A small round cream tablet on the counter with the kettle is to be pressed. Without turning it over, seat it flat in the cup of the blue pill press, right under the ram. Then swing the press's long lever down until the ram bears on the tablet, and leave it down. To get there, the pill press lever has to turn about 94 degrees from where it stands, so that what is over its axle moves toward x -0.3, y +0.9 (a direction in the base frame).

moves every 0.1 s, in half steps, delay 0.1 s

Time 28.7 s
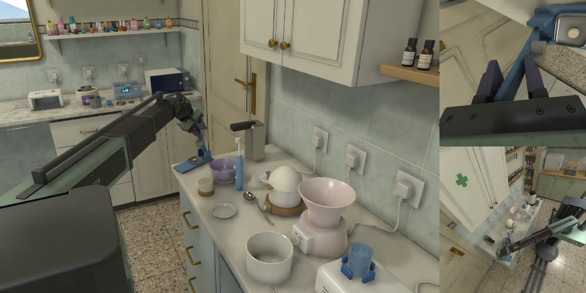C526 R477635564544580541442560445032e450596519

R499490498507500492500
R497486497508500490500
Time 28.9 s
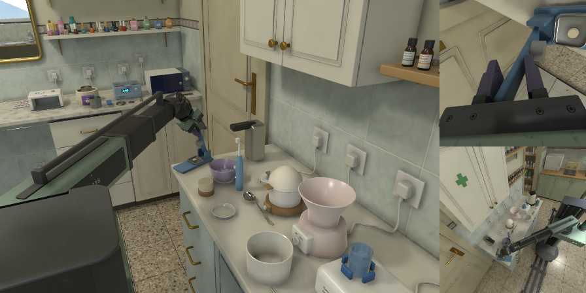C526 R477635564544580541442560445031e449596519

R497486497510500489500
R499486498
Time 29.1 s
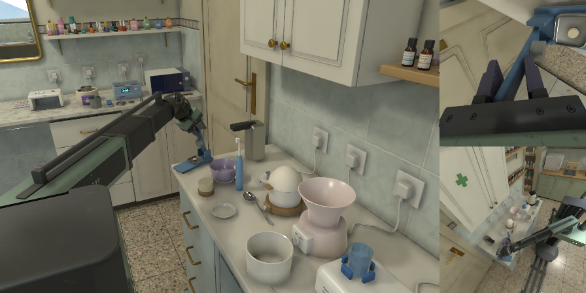C526 R476634563545579543443562446031e448596518

R500488500507500492500
hold
